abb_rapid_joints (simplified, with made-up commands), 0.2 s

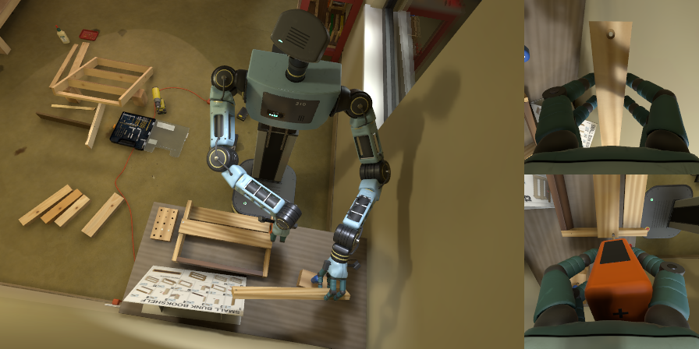R joints 65 -1 -72 65 -121 97 62, 495 41 258, -1 -4 -100, -100 2 1, 35, tips 19 -21 128, 19 30 131, -19 0 122, -19 -12 127. L joints 44 33 -39 83 26 -54 -132, 705 236 329, 79 -6 -61, 60 28 75, 30, tips 19 22 130, 19 -25 130, -19 -25 131, -19 22 130. Torso joints 891. Base. Camera 795 -77 1441, -41 2 -91, -13 99 8
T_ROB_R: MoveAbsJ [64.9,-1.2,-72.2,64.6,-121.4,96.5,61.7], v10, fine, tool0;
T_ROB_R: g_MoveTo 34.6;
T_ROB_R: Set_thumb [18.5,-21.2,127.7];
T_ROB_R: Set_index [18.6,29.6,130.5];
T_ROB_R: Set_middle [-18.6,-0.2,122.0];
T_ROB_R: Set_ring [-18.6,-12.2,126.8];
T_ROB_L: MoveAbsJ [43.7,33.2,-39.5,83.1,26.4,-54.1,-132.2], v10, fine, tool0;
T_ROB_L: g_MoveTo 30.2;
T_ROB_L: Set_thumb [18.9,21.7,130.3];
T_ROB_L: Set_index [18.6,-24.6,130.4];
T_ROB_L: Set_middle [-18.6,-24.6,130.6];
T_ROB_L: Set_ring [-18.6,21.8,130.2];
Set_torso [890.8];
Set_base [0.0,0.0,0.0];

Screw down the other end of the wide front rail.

T_ROB_R: MoveAbsJ [64.0,-1.2,-72.9,64.0,-121.9,95.3,61.5], v50, fine, tool0;
T_ROB_R: g_MoveTo 19.1;
T_ROB_R: Set_thumb [18.4,15.6,106.1];
T_ROB_R: Set_index [18.6,-29.6,84.1];
T_ROB_R: Set_middle [-18.6,-27.2,96.5];
T_ROB_R: Set_ring [-18.6,29.0,89.4];
T_ROB_L: MoveAbsJ [43.6,33.4,-39.3,83.3,26.6,-54.0,-132.1], v10, fine, tool0;
T_ROB_L: g_MoveTo 15.7;
T_ROB_L: Set_thumb [18.9,-17.3,108.3];
T_ROB_L: Set_index [18.6,30.9,78.7];
T_ROB_L: Set_middle [-18.6,30.3,76.6];
T_ROB_L: Set_ring [-18.6,-30.6,83.5];
